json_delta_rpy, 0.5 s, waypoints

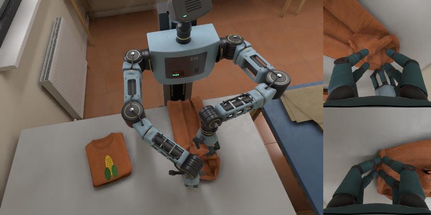R 582 -66 825, 1 3 -100, -98 17 0, 0, tips 18 2 130, 19 17 130, -19 10 132, -19 -6 132. L 476 24 906, 18 0 -98, 81 57 15, 36, tips 19 26 131, 19 -26 131, -19 -26 131, -19 26 131. Base. Camera 760 -165 1753, -53 2 -84, 14 99 -6

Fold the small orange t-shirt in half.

{"right": {"position": {"x": 0.0, "y": -0.1, "z": -0.5}, "thumb": {"thumb_x": 0.1, "thumb_y": 22.9, "thumb_z": -17.0}, "index": {"index_x": 0.0, "index_y": -37.2, "index_z": -22.7}, "middle": {"middle_x": 0.0, "middle_y": -42.3, "middle_z": -32.9}, "ring": {"ring_x": 0.0, "ring_y": 40.1, "ring_z": -33.9}}, "left": {"position": {"x": 28.9, "y": 56.4, "z": 4.0}, "rotation": {"roll": -1.2, "pitch": 3.7, "yaw": 12.3}, "thumb": {"thumb_x": 0.0, "thumb_y": 0.1, "thumb_z": 0.0}, "index": {"index_x": 0.0, "index_y": -0.3, "index_z": -0.1}, "middle": {"middle_x": 0.0, "middle_y": -0.1, "middle_z": -0.1}, "ring": {"ring_x": 0.0, "ring_y": 0.1, "ring_z": -0.1}}, "base": {"forward": -0.1, "left": 0.0, "turn_left": 0.0}}
